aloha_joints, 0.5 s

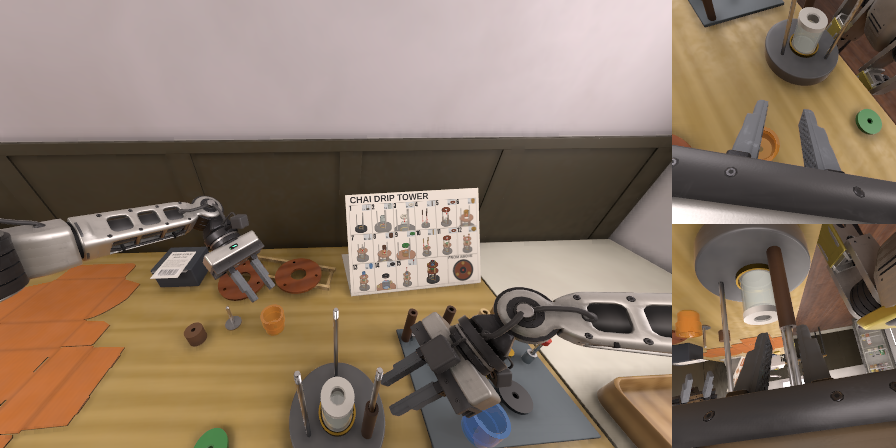R joints 97 46 -122 121 -45 35 -77, 285 -35 161, -32 69 -65, -91 -42 0, 27. L joints 77 60 -92 79 -44 85 -104, 414 248 168, -32 -69 -64, -90 43 -1, 33. Torso joints 457. Base. Camera 127 19 551, 82 18 -54, 21 -98 0
[1.342, 1.044, -1.598, 1.385, -0.771, 1.481, -1.820, 0.30, 1.687, 0.800, -2.132, 2.107, -0.789, 0.616, -1.347, 0.24, 0.457, 0.000, 0.000, 0.000]

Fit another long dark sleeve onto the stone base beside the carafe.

[1.342, 1.044, -1.598, 1.386, -0.772, 1.480, -1.819, 0.30, 1.630, 0.839, -2.025, 1.750, -0.625, 0.949, -1.607, 0.27, 0.458, 0.000, 0.000, 0.000]
